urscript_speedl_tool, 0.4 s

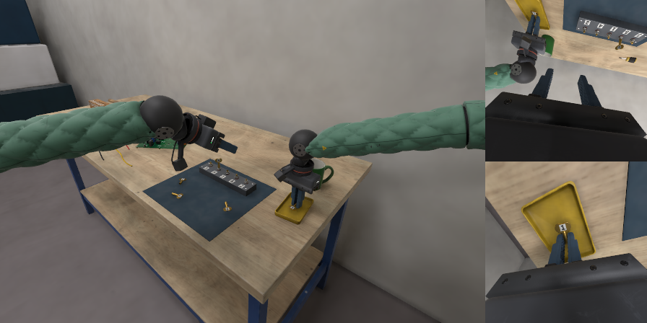R 177 502 629, 0 100 0, -71 0 70, 8. L -47 283 601, 57 58 58, -71 0 70, 49. Camera 519, 0 48 88, 100 0 0

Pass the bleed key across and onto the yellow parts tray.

speedl(in_tool([0.000, 0.000, 0.004, -0.01, 0.02, 0.00]), a=5) # right
rq_move(210) # right
speedl(in_tool([0.000, 0.000, 0.000, 0.00, 0.00, 0.00]), a=5) # left
rq_move(142) # left
